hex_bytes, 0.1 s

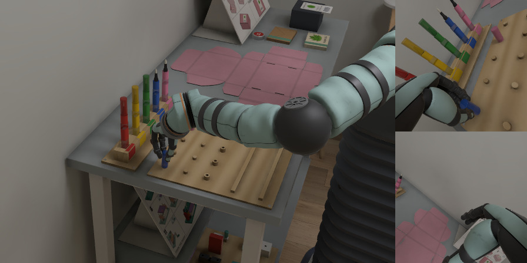R 301 342 1405, 0 100 0, -87 0 50, 81, tips 13 -10 103, 18 89 104, 3 90 105. L -42 726 980, 0 100 0, 64 0 -77, 9, tips 12 -27 105, 20 -50 106, 5 -46 105. Base. Camera 765, 3 56 83, 100 -5 0

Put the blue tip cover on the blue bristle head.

8008008008008008000008008008008008008008008008008217EF75A800800800FFF800800800800800800800800800800800800
